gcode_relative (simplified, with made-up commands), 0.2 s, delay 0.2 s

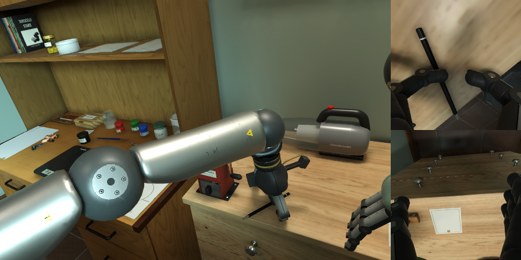R 618 -256 112, 0 0 -100, 0 100 0, 126, tips 0 -75 145, 23 74 147, 0 74 147, -23 74 147. L 729 -19 4, 10 -10 -99, -80 -61 -2, 20, tips 0 21 129, 23 -103 129, 0 -17 130, -23 -101 131. Camera 232 -174 518, 72 52 -46, 51 -84 -16

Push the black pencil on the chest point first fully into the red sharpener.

T1 G91 G1 X-0.3 Y0.0 Z0.2
T2 G91 G1 X-0.3 Y-0.7 Z-3.5 A0.0 B0.0 C0.0 S23.9
